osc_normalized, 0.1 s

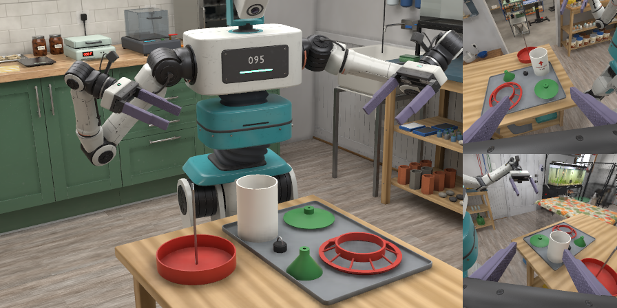R 277 -292 271, 46 79 -41, 84 -53 -6, 98. L 466 222 266, 7 -80 -60, -100 -6 -4, 128. Base. Camera 1853 -680 708, -89 31 -32, 34 94 -3

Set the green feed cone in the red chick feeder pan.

[0.130, 0.053, -0.027, -0.026, 0.018, -0.045, 0.09, 0.000, 0.000, 0.000, 0.000, 0.000, 0.000, -1.00, 0.000, 0.000, 0.000]
